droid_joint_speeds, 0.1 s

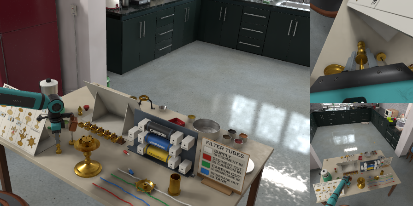R joints 6 -14 125 0 69 15, 484 -44 88, 0 0 -100, 36 93 0, 29. Base. Camera -71 -1615 1173, 54 70 -46, 81 -59 5

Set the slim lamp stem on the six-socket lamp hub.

[0.01, -0.07, -0.08, -0.01, 0.10, -0.09, 1.00, 0.000, 0.000, 0.00]
